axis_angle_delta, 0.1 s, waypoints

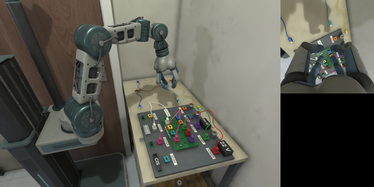R 555 7 181, 24 -8 -97, 37 -91 17, 35, tips 0 -27 157, 27 0 157, 0 27 158, -27 0 157. Base. Camera 295 -598 562, 14 82 -56, 98 -20 -5

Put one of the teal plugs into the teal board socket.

position: 6.8 4.2 -5.0; rotation: -0.66 0.31 0.69 22.8; gripper: 3.5; thumb: 0.0 0.0 0.0; index: 0.0 0.0 0.0; middle: 0.0 0.0 0.0; ring: -0.1 0.0 0.0
base: 0.0 0.0 0.0
